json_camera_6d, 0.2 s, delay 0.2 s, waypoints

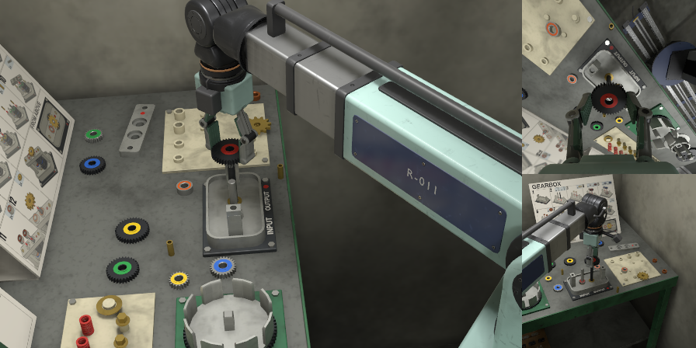R -49 -42 1337, 5 78 62, 80 35 -50, 55. Base. Camera 934, -5 -78 -62
{"arm": {"position": [-0.049, -0.042, 1.337], "rotation": [0.603, -0.523, 0.602, 0.796, 0.346, -0.497], "gripper": 0.055}, "base": [0.000, 0.000, 0.000]}

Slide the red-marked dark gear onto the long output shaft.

{"arm": {"position": [-0.048, -0.029, 1.348], "rotation": [0.603, -0.523, 0.603, 0.796, 0.346, -0.496], "gripper": 0.045}, "base": [0.000, 0.000, 0.000]}
